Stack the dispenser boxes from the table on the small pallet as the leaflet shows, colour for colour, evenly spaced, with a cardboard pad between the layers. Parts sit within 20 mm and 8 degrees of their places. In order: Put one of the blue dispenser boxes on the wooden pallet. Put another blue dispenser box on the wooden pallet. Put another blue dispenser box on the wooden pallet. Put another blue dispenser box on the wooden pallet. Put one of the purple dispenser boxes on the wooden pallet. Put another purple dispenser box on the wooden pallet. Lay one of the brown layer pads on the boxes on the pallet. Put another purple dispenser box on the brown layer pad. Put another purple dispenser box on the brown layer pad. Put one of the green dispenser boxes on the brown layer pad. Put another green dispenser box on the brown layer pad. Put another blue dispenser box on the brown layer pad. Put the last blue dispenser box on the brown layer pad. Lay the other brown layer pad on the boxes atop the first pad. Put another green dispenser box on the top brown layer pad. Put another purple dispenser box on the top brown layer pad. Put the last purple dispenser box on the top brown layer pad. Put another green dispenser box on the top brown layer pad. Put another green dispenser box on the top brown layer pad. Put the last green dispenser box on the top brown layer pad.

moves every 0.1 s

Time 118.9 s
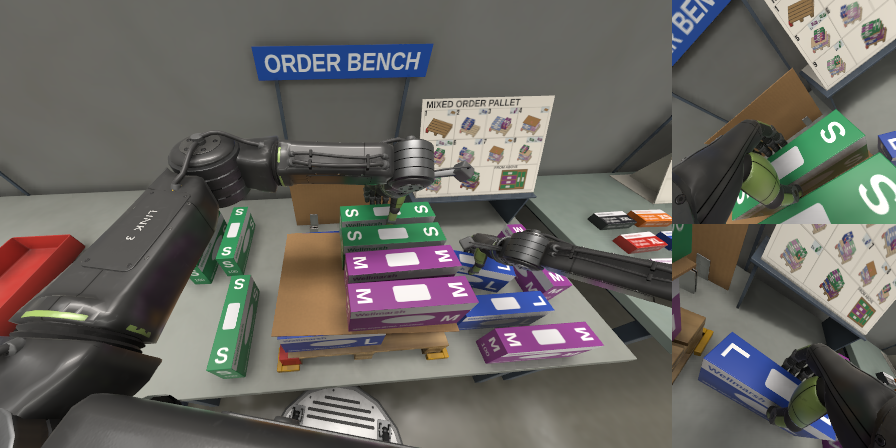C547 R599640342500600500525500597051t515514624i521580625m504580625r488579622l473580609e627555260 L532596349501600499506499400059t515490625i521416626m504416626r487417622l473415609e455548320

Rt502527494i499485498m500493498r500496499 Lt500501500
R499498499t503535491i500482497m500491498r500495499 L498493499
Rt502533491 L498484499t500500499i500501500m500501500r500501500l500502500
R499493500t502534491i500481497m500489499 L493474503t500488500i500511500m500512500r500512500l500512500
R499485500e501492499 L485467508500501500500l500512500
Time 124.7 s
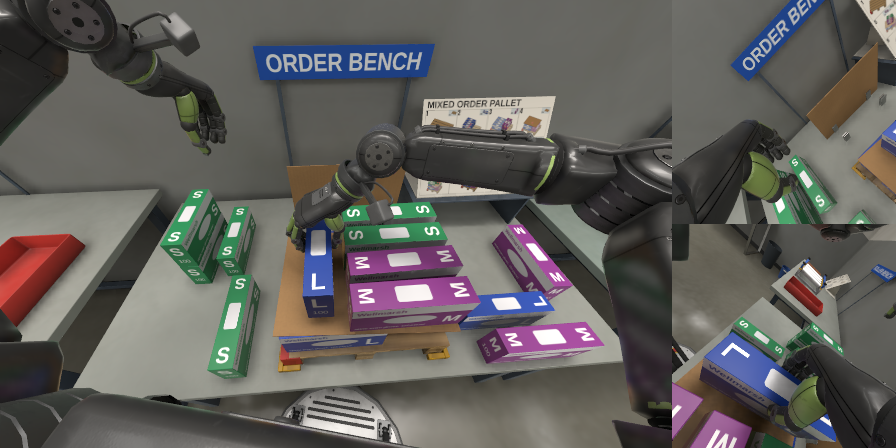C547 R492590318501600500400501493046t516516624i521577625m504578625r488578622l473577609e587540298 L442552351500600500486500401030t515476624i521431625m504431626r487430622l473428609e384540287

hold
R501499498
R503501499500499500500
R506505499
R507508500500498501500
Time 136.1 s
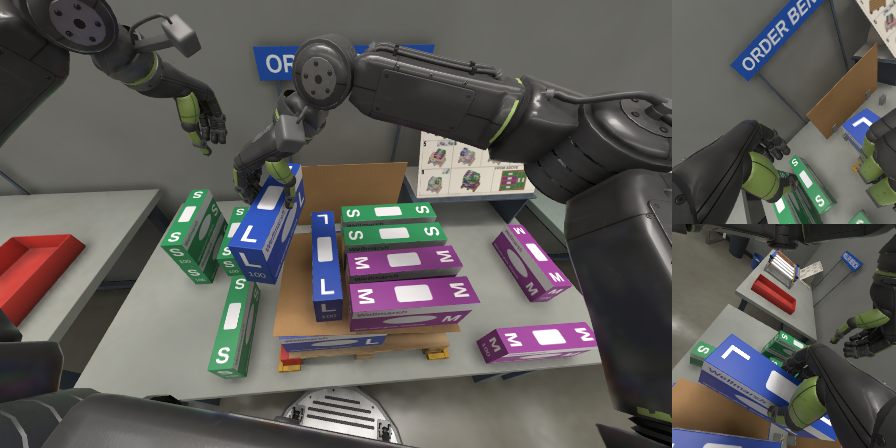C547 R472566324500600500401500514046t514515624i521576625m504577625r488577622l473588610e568530301 L443552351500600500486500401030t515476624i521431625m504431626r487430622l473428609e384540287

B501492511
B503478528
B504465546
R508497498 L508497498500500501500 B505458555
L506497497 B505458554
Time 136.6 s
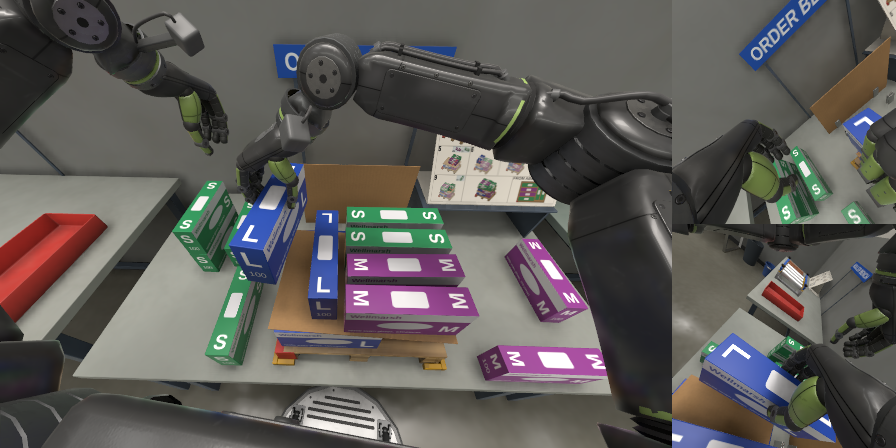C547 R474566324500600500401500514046t515515625i521576625m504577625r488577622l473588610e570530301 L444552351500600500486500401030t515476624i521431625m504431626r487430622l473428609e386539288

B505466544
B503479527
hold
hold
hold
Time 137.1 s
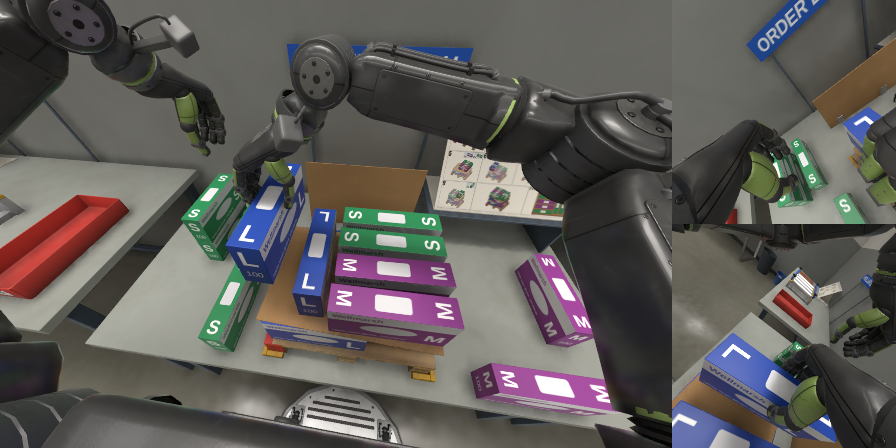C547 R472566324500600499401500514046t515515625i521576625m504577625r488577622l473588610e567530301 L442552351500600500486500401030t515476624i521431625m504431626r487430622l473428609e384540286

hold
hold
hold
hold
hold
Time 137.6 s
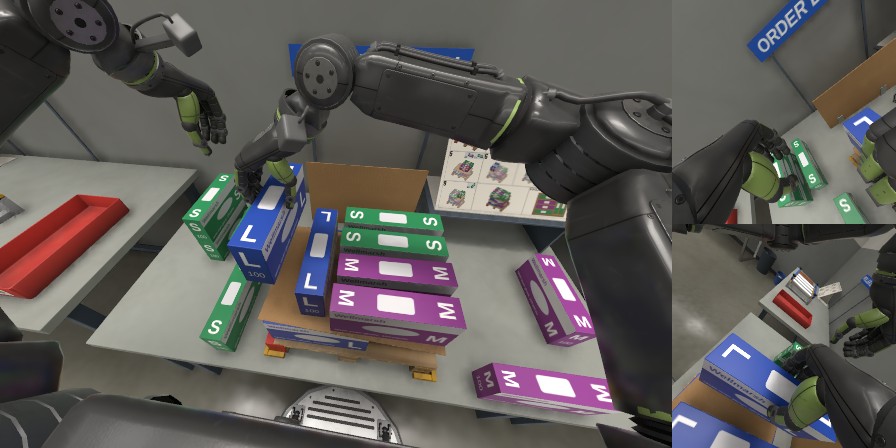C547 R472566324499600500401499514046t515515625i521576625m504577625r488577622l473588610e568530301 L443552351500600500486500401030t515476624i521431625m504431626r487430622l473428609e384540287

hold
hold
R501504497500499500500
R501512496500498500500
R502523497
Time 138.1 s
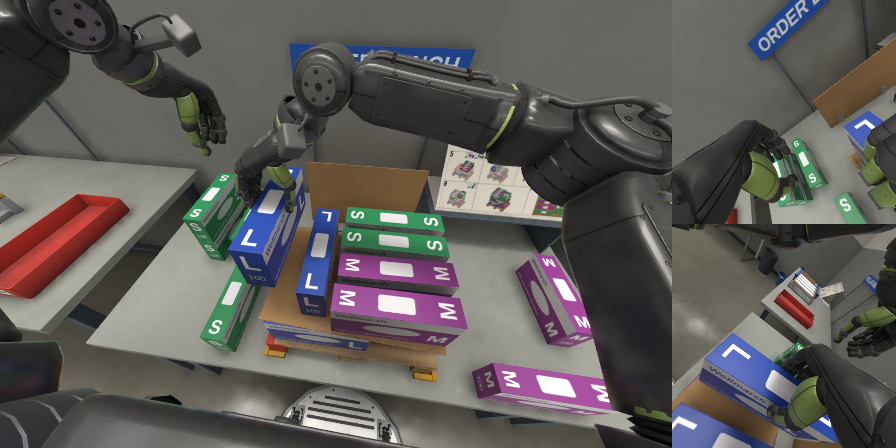C547 R472568323500600499401500513046t515515625i521576625m504577625r488577622l473588610e568532302 L443552351500600500486500401030t515476624i521431625m504431626r487430622l473428609e385540287

R503531498501499500500
R503540498e504520504
R503543497e505520503
R504538497e502518503
R503529498e502515502
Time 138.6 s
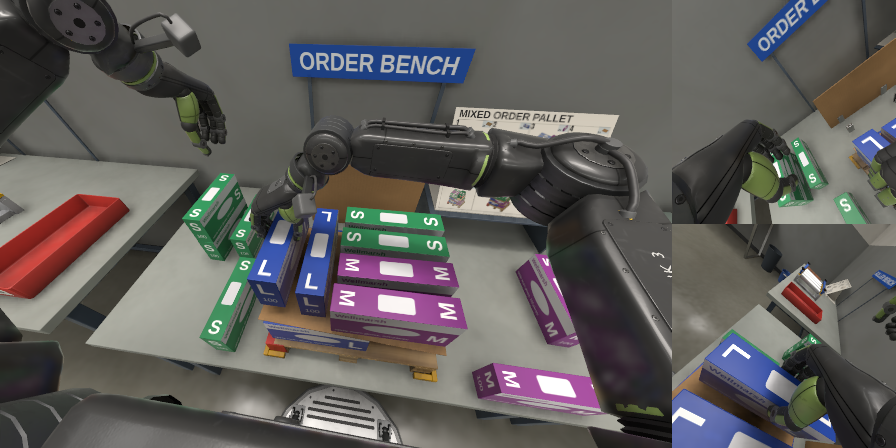C547 R473590323500600500401500512046t515515625i521576625m504577625r488577622l473588610e571541304 L442552351500600500486500401030t515476624i521431625m504431626r487430622l473428609e385540287

R502519499e501510501
R502513499t501527494i499485497m500492498r500496499
R501505499t500509499i500495499m500497499r500499500
Rt500499500i500501500m500501500r500501500
Rt500497500i500503500m500503500r500503500l500503499
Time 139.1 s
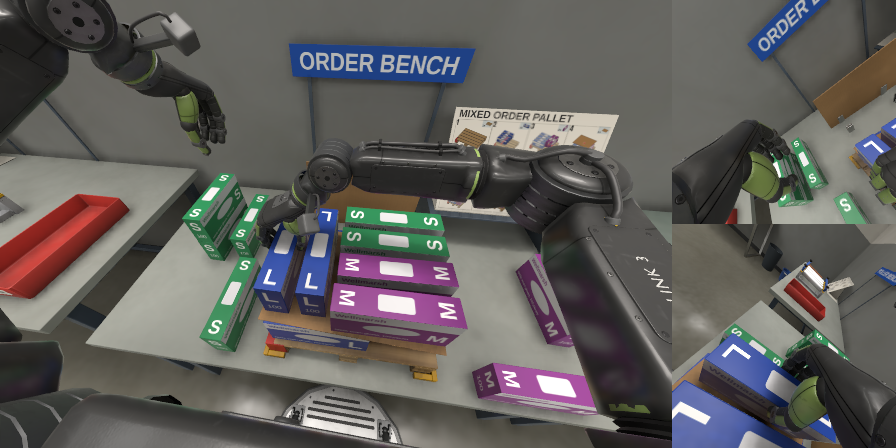C547 R473596323500600500401500512049t515513625i521577625m504577625r487577622l473588610e571544304 L442552351500600500486500401030t515476624i521431625m504431626r487430622l473428609e385540287

R501498498t500496500i500505500m500505500r500505500l500505498
Rt500496500i500506500m500506500r500506500
Rt500498500i500503500m500503500r500504500l500502499
Rt500500499r500501500l499500500
Rt500502500i500499500m500499500l499497500
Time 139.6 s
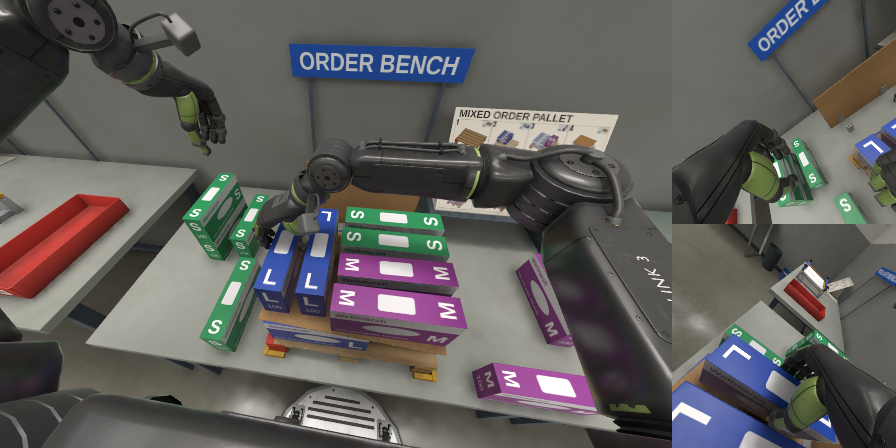C547 R473596323500600500401500512059t515510624i521583625m504583625r487583622l473588609e571544304 L442552351500600500486500401030t515476624i521431625m504431626r487430622l473428609e385540287

Rl500494500
R502499498l500495500
Rl499500499
Rl499503499
R501499499
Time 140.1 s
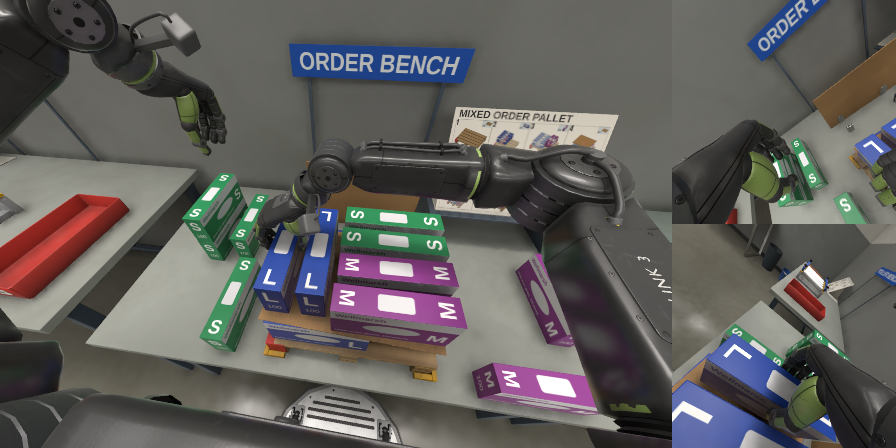C547 R474596322500600500401500512056t515511625i521582625m504582625r488583622l473584610e571544304 L442552351500600500486500401030t515476624i521431625m504431626r487430622l473428609e385540287

hold
R501494499 L505501502
R501485499 L512504507
R506474499500502500500t500494500i500506500m500506500r500506500l500506499 L523509514
R515466499500504500500 L533514521
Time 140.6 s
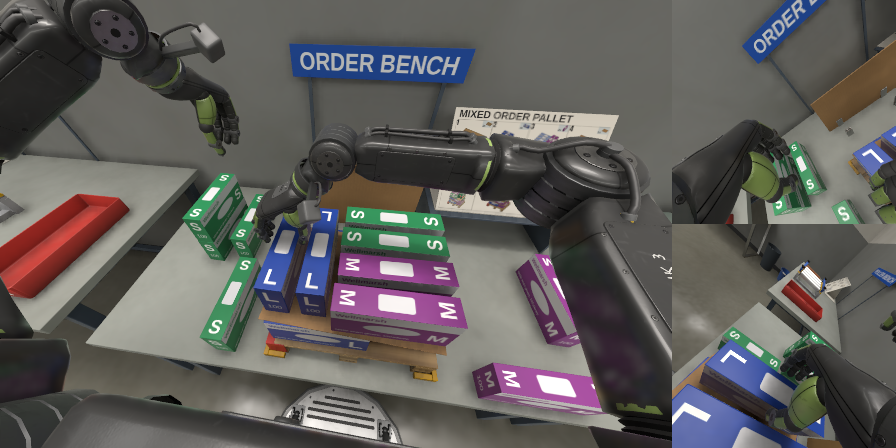C547 R475589323500600500401500514062t515509625i521585626m504585625r487586622l472588609e572542304 L449555356500600500486500401030t515476624i521431625m504431626r487430622l473428609e388540291

R528466500500508500500e524478490 L540518527
R542474500500512500500e537480485 L542520529
R550483500500515500500e544485481 L542520528
R554490499500517500500e545491478 L542520528
R554495499499517500500e544495475 L542519529
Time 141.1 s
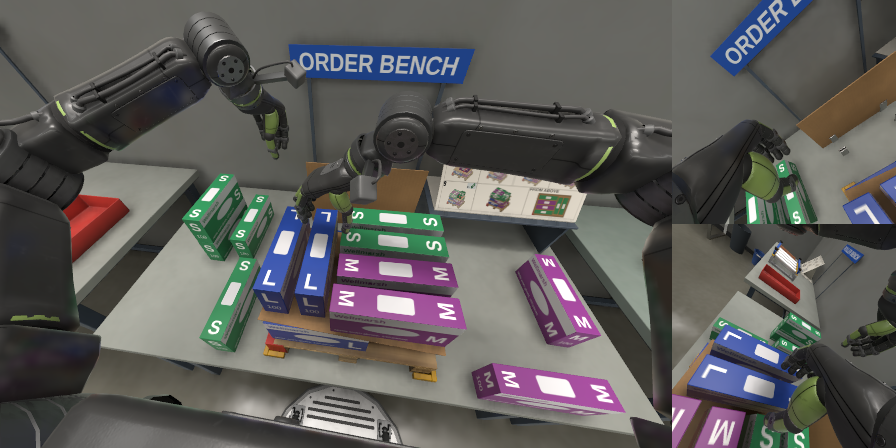C547 R499579323500600500408499539068t515505625i521588625m504588625r487589622l472591608e592533294 L471566372500600499486499401030t515476624i521431625m504431626r487430622l473428609e403541306

R554499500499516500500e542498473 L541520529
R554501501500516500500 L541520530
R554502500500517499500 L542520530
R554503500500517499500 L542520529
R554503500500516500500 L542519529
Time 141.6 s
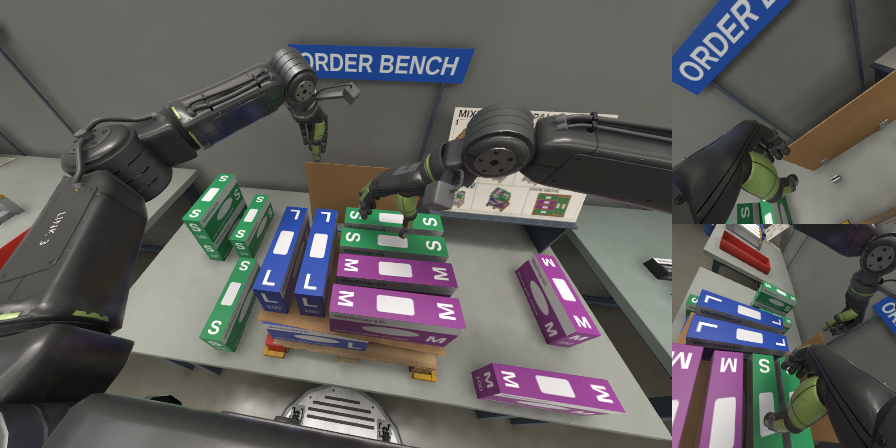C547 R527580324499600500424499565068t515505625i521588625m504588625r487589622l472591608e613534278 L493578388500600499486499401030t515476624i521431625m504431626r487430622l473428609e426544317

R554504500500516500500e529505464 L540519529502499500500
R554504499500517499500 L540519529
R554503500500517499500 L534516525
R553504500499517499500 L525511518
R553504500499516499500 L514506511
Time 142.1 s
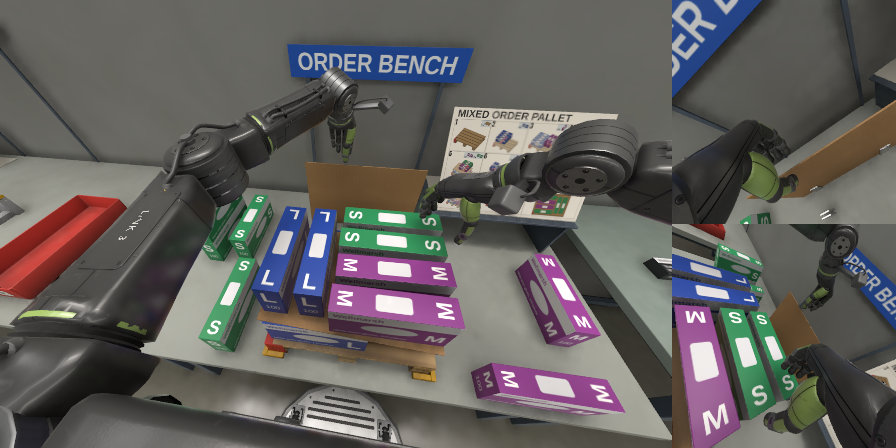C547 R553583325499600500445500584068t515505625i521588625m504588625r487589622l472591608e627539258 L510586400499600499486499401030t515476624i521431625m504431626r487430622l473428609e453548320

R552503500500516499500 L504501505
R552503500500517499500
R552504500500517500500
R552506500500516500500
R552508500500516499500
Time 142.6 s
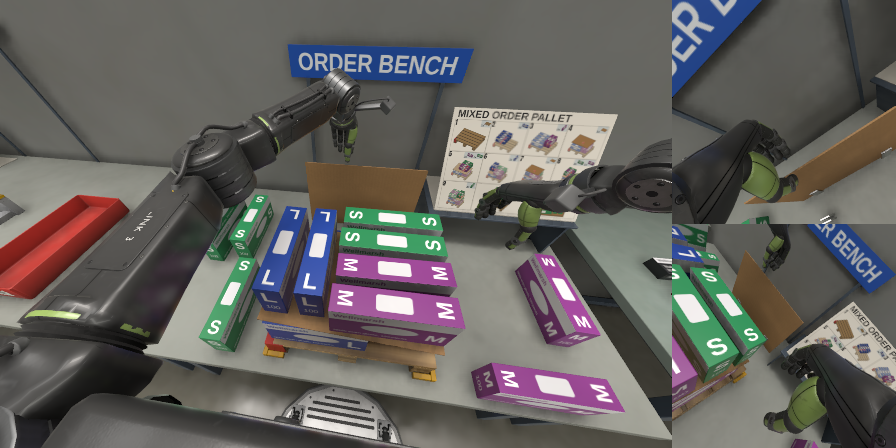C547 R585586325499600500476500597068t515505625i521588625m504588625r487589622l472591608e633546241 L511587402500600500486500401030t515476624i521431625m504431626r487430622l473428609e457548320

R551513500500516499500
R549518500500516499500
R545524500500515499500
R541530499500513499500
R535537499500511499500
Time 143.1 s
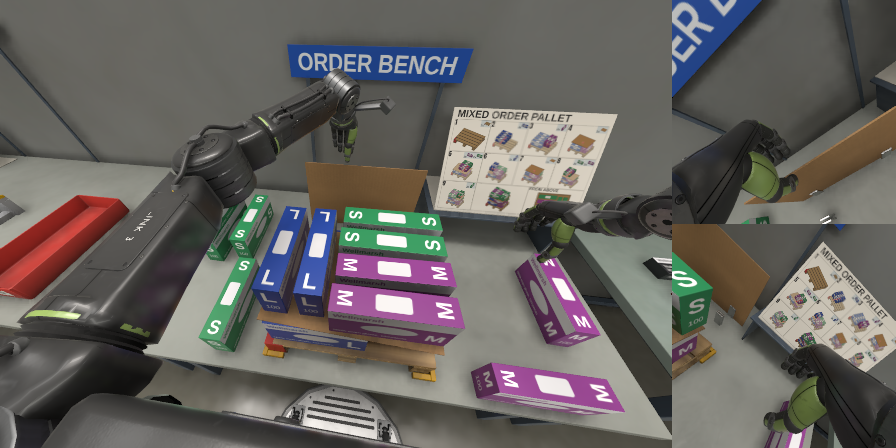C547 R609599326500600500503500600068t515505625i521588625m504588625r487589622l472591608e635551231 L511587402500600500487500401030t515476624i521431625m504431626r487430622l473428609e456548320

R529543499500509499500
R520547499500507499500
R513548499501505500500e500503505 Le503500499
R507541499
R503529499
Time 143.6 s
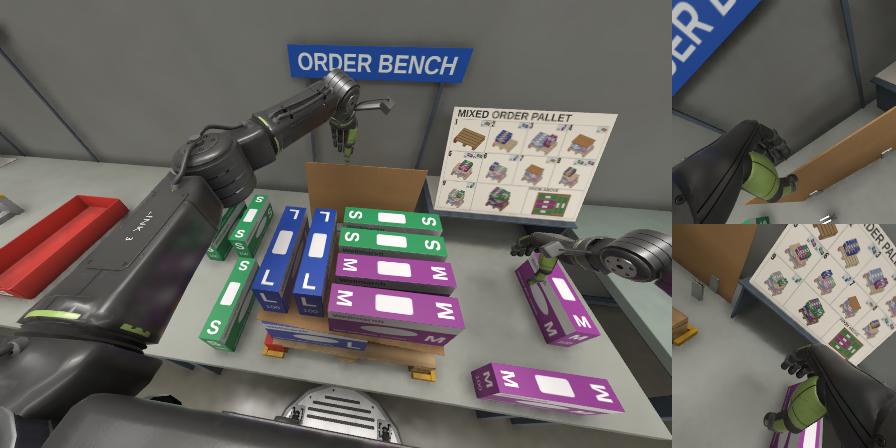C547 R618623326499600500513500599068t515505625i521588625m504588625r487589622l472591608e635553231 L511587402500600500487500401030t515476624i521431625m504431626r487430622l473428609e456548320

R499519499500500499500
R498507499
hold
hold
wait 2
R498498500 L498499498
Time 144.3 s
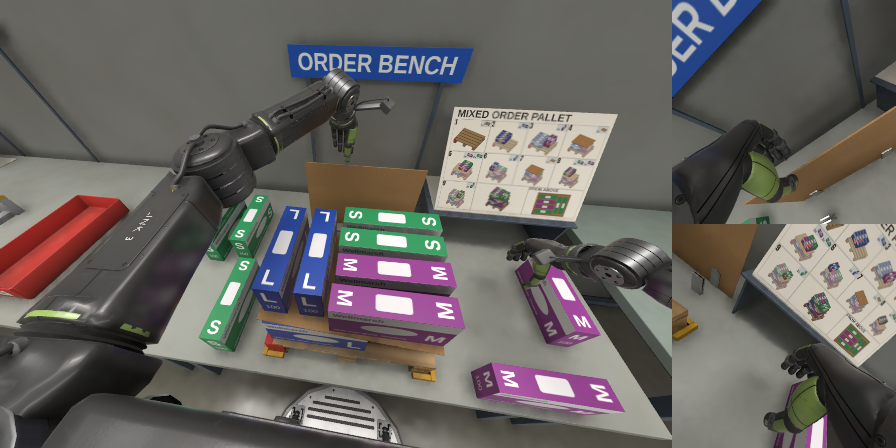C547 R618627326500600500513500599068t515505625i521588625m504588625r487589622l472591608e635554232 L511587402500600500487500401030t515476624i521431625m504431626r487430622l473428609e456548320

R497497500
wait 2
R499499499
hold
L499505498
L498513497
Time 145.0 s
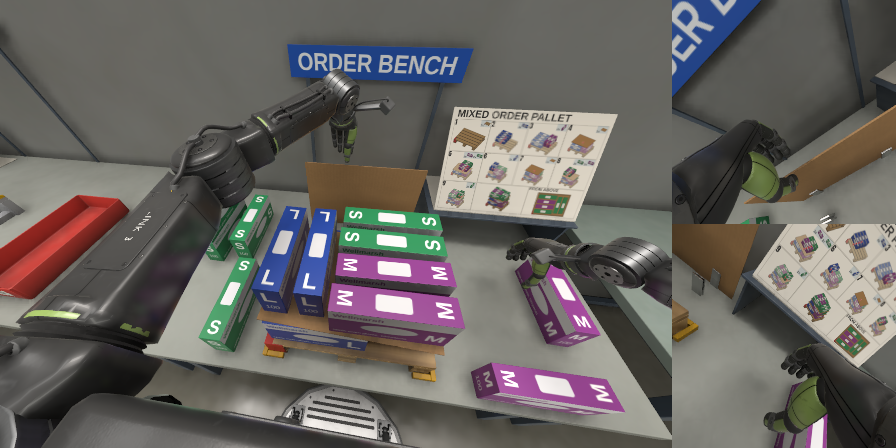C547 R618626327500600500513500599068t515505625i521588625m504588625r487589622l472591608e635554232 L511588402500600500486500401030t515476624i521431625m504431626r487430622l473428609e456548320

L498521497
L498526498e500511501
L499524498
L499517498
L499508498
